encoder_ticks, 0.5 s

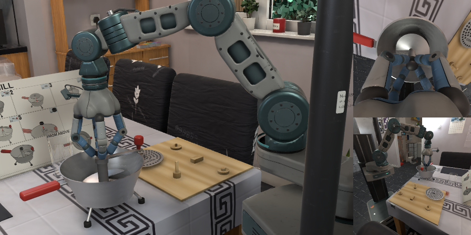R joints -22 -40 28 83 0 69 153, 421 446 163, 0 0 -100, -2 -100 0, 25, tips 0 -22 156, 21 0 157, 0 22 157, -22 0 157. Torso joints 526. Camera -532 543 550, 91 -28 -31, -31 -95 -3
1798,1597,2372,2987,2045,2835,3791,25,0,-22,156,21,0,157,0,22,157,-22,0,157,526

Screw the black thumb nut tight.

1817,1571,2378,2978,2049,2836,3663,37,0,-29,156,29,0,157,0,30,157,-30,0,157,526
